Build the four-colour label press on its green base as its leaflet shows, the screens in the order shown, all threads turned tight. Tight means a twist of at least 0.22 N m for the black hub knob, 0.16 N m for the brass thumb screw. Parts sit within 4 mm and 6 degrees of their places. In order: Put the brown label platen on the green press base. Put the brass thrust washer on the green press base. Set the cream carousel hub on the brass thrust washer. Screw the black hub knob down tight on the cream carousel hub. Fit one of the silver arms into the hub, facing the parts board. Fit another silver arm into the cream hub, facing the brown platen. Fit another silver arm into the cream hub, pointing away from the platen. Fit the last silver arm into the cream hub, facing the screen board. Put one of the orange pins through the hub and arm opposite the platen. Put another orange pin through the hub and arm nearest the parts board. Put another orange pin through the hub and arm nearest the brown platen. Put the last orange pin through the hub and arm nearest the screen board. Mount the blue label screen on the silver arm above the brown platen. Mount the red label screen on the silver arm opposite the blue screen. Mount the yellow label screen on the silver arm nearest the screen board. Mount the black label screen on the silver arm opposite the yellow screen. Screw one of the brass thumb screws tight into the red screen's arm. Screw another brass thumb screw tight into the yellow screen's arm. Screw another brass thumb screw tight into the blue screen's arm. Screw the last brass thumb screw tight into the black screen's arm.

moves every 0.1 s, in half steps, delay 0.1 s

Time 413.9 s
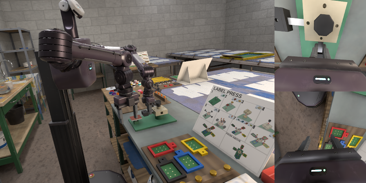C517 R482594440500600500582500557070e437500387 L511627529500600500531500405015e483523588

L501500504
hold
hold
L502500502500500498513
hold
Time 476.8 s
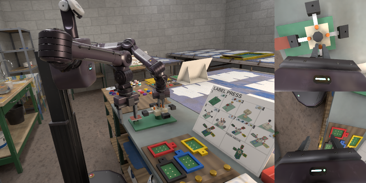C517 R482594440500600500582500557070e437500387 L531616527499596527600500505013e485514554

L498520502
L497512504
L497506504
hold
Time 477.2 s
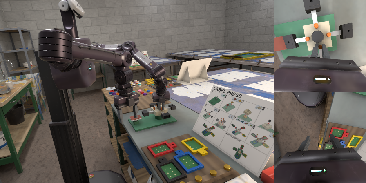C517 R482594440500600500582500557070e437500387 L531621527499596527600500505013e485517553

hold
hold
L498500502500500500511
hold
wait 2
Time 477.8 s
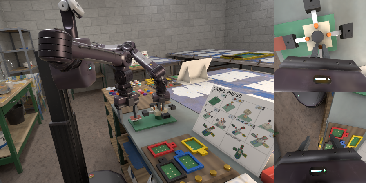C517 R482594440500600500582500557070e437500388 L531621527499596527600500505013e485517553

hold
L496500503
L496490503
L496476503
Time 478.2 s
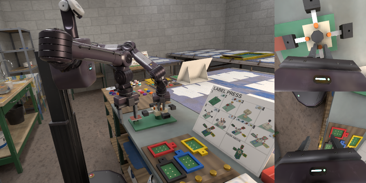C517 R482594440500600500582500557070e437500387 L531621527499596527600500505024e485516553

L497454504
L496430503e501454510
L486422516498500500500e501442534
L466430540496500499500e501438571
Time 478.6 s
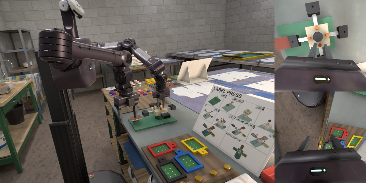C517 R482594440500600500582500557070e437500387 L531611527499596527600500505024e485510556

L447446564492498499500e496444606
L434460582488498500500e487458627
L427470591488500500540e472464635
L423478593488500500540
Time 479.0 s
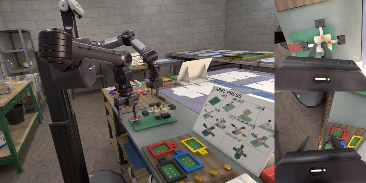C517 R482594440500600500582500557070e437500387 L521599539500598521600499505024e484497579

L421482592488500500540
L421486592488500500540
L423490595488500502540
L422492597490500503528e408510611
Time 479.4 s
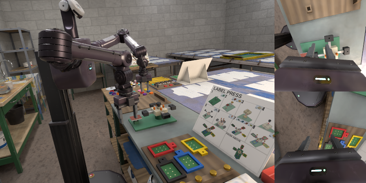C517 R482594440500600500582500557070e436500387 L504595559501599512600499505042e471493609

L427494591490500501500e398516599
L430496583490500501500e391528588
L443498565492500501500e404534568
L462500543494500501500e434528540
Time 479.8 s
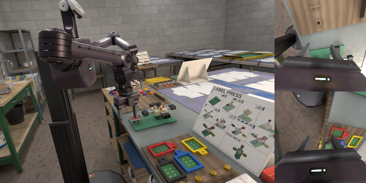C517 R482594440500600500582500557070e436500387 L488593579500600503600499505070e448497632

L479500523
hold
hold
hold
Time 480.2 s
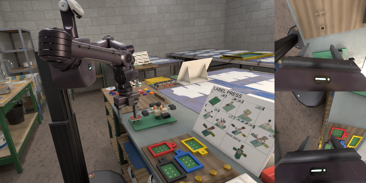C517 R482593440500600500582500557070e437500388 L483593585500600500600500505070e437502638

hold
hold
hold
hold
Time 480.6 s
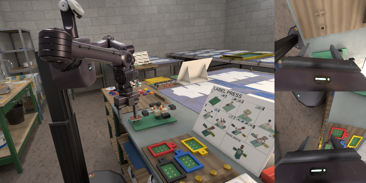C517 R482593440500600500582500557070e437500387 L483593585500600500600500505070e438502638

hold
B500499503
B500497511
B500494522
